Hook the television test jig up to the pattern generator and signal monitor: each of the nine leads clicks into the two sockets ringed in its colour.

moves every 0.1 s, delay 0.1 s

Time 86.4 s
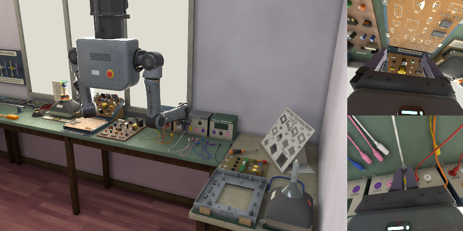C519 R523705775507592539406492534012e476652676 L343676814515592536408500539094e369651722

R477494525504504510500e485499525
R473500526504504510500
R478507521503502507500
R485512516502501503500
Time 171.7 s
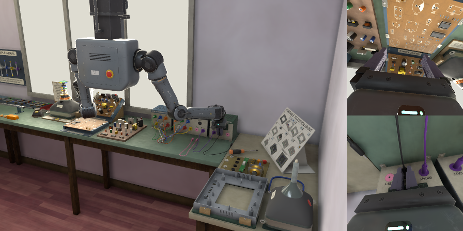C519 R585709763515592536408500540012e509644692 L342677813515592535408500539094e369652722

R509492517
R508492516
R507493514
R504496507502501499500
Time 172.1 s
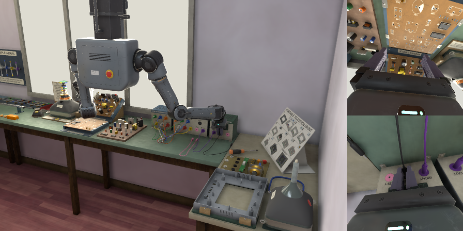C519 R585709763515592536408500540012e509643692 L342677813515592535408500539094e369652722

R501499500500500500500
R500500499500500500500
hold
hold
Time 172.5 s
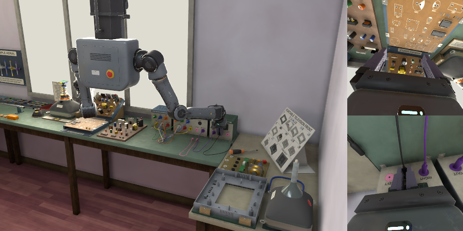C519 R585709763515592535408500540012e508644691 L343676814515592536408500539094e369652722

hold
hold
R500500499
R500500498
R500500497
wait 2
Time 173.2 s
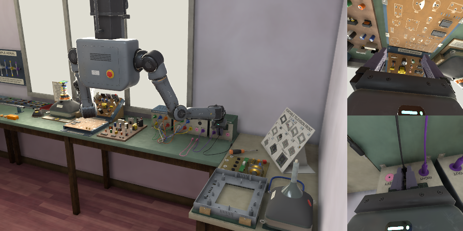C519 R585709763515592536408500540012e508644691 L343676814515592536408500539094e369652722

R500500499500500500500
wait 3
R500500500500500500500
hold
hold
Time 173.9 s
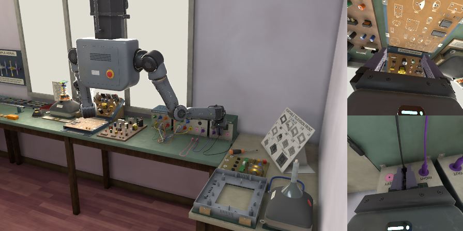C519 R585709763515592536408500540012e508644691 L343676814515592536408500539094e369652722

hold
R500500500500500500510
R500500500500500500509
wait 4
R500498499
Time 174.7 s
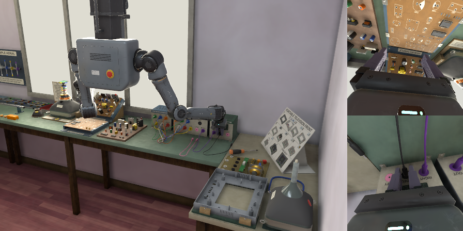C519 R585709763515592536408500540021e508644691 L343676814515592536408500539094e369652722

R498488495499500500500
R495479492
R488477491
R479481492500500500479
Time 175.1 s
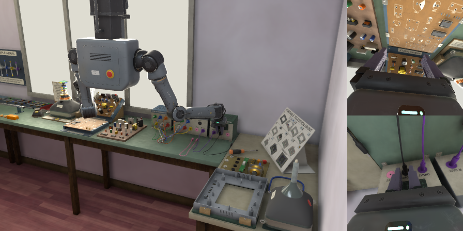C519 R584704761515592536408500540021e506645691 L343676814515592536408500539094e369652722

R465490494
R453497495
R447500495
R448501495500499500500
